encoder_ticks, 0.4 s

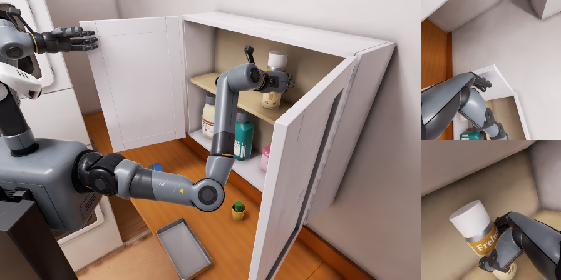R joints -9 78 56 102 47 -78 99, 444 -697 1586, 89 -1 -45, -1 -100 0, 56, tips 16 11 124, 27 83 125, 6 84 124, -13 41 63. L joints 83 45 -7 115 -118 84 -33, 424 -32 1732, 28 -95 15, -91 -21 37, 96, tips 17 13 122, 29 -106 123, 6 -107 125, -18 -107 121. Torso joints 878. Camera -439 -582 1910, 82 11 -56, 13 -99 0
1947,2930,2684,3206,2578,1155,3179,56,16,11,124,27,83,125,6,84,124,-13,41,63,2992,2561,1967,3358,708,2998,1678,96,17,13,122,29,-106,123,6,-107,125,-18,-107,121,878

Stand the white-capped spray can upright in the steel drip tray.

1948,2928,2692,3216,2578,1143,3180,41,19,47,116,25,61,122,6,64,120,-13,41,58,2992,2562,1968,3359,709,2999,1678,96,17,13,122,29,-106,123,6,-107,125,-18,-107,121,878
